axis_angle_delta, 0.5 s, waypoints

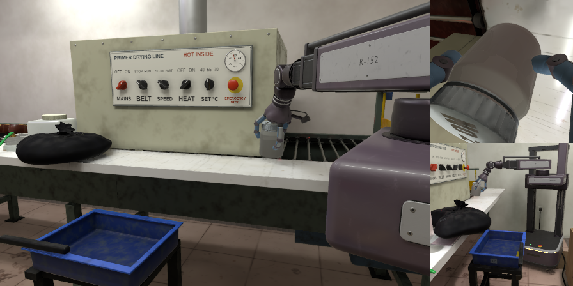R 525 -495 371, 36 -37 -85, 32 91 -26, 79, tips 0 -53 147, 37 21 146, -39 26 146. Camera 79 481 540, 57 -80 -17, -81 -58 -1

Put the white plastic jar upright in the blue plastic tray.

position: 0.0 0.1 0.9; rotation: -0.97 -0.25 -0.02 0.1; gripper: 6.5; thumb: 0.0 2.1 -0.3; index: -2.1 -1.3 -0.6; middle: 2.3 -2.3 -0.8
